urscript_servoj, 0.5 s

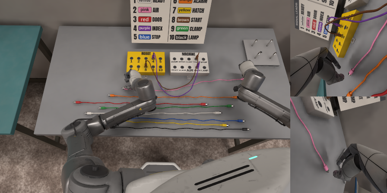R joints 28 54 -56 92 3 -59 41, 668 -437 65, 13 -57 -81, 98 22 0, 10, tips 15 32 134, 17 69 136, 7 47 80, -11 43 71. L joints 29 30 -59 100 -10 -94 46, 601 220 66, 4 59 -81, -100 7 0, 9, tips 16 -32 135, 17 -69 136, 7 -47 80, -11 -44 71. Torso joints 892. Base. Camera 107 113 1040, 40 1 -92, 2 -100 0
servoj([0.4958, 0.9435, -0.9792, 1.6120, 0.0497, -1.0313, 0.7161]) # right
rq_move(231) # right
set_thumb([0.015, 0.032, 0.134]) # right
set_index([0.017, 0.069, 0.136]) # right
set_middle([0.007, 0.047, 0.080]) # right
set_ring([-0.011, 0.043, 0.071]) # right
servoj([0.5013, 0.5202, -1.0347, 1.7456, -0.1782, -1.6425, 0.8020]) # left
rq_move(232) # left
set_thumb([0.016, -0.032, 0.135]) # left
set_index([0.017, -0.069, 0.136]) # left
set_middle([0.007, -0.047, 0.080]) # left
set_ring([-0.011, -0.044, 0.071]) # left
set_torso([0.892])
set_base([0.000, 0.000, 0.0000])

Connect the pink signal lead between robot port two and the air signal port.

servoj([0.5036, 0.8947, -0.9980, 1.5608, -0.0179, -1.0903, 0.7342]) # right
rq_move(230) # right
set_index([0.016, 0.069, 0.135]) # right
set_middle([0.006, 0.047, 0.080]) # right
servoj([0.5100, 0.5019, -1.0735, 1.6930, -0.2165, -1.6565, 0.8002]) # left
set_thumb([0.015, -0.033, 0.135]) # left
set_index([0.016, -0.069, 0.136]) # left
set_middle([0.006, -0.047, 0.080]) # left
set_base([0.000, 0.000, 0.0002])
